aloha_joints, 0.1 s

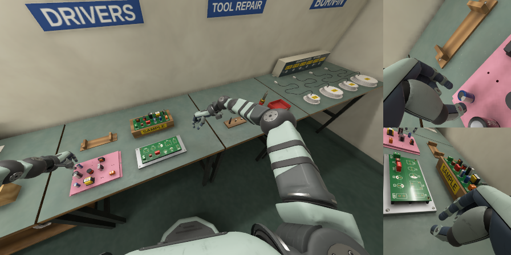R joints 98 22 39 51 -14 -58 -54, 599 -106 107, -32 30 -90, 48 87 12, 4, tips 13 27 104, 13 51 106, 6 37 62, -9 34 55. L joints 139 57 -9 93 6 4 -45, 490 516 56, 0 0 -100, -97 -26 0, 16, tips 13 -19 104, 13 -60 105, 5 -36 62, -9 -34 55. Torso joints 720. Base. Camera 132 -10 650, 65 -10 -75, -14 -99 0
[2.422, 0.992, -0.152, 1.625, 0.113, 0.071, -0.793, 0.20, 0.013, -0.019, 0.104, 0.013, -0.060, 0.105, 0.005, -0.036, 0.062, -0.009, -0.034, 0.055, 1.705, 0.382, 0.678, 0.887, -0.251, -1.009, -0.945, 0.05, 0.013, 0.027, 0.104, 0.013, 0.051, 0.106, 0.006, 0.037, 0.062, -0.009, 0.034, 0.055, 0.720, 0.000, 0.000, 0.000]

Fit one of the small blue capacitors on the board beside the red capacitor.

[2.410, 0.993, -0.147, 1.621, 0.109, 0.074, -0.793, 0.19, 0.013, -0.021, 0.104, 0.013, -0.058, 0.105, 0.005, -0.036, 0.062, -0.009, -0.034, 0.055, 1.704, 0.381, 0.678, 0.887, -0.250, -1.009, -0.945, 0.05, 0.013, 0.027, 0.104, 0.013, 0.052, 0.106, 0.006, 0.036, 0.062, -0.009, 0.034, 0.055, 0.720, 0.000, 0.000, 0.000]
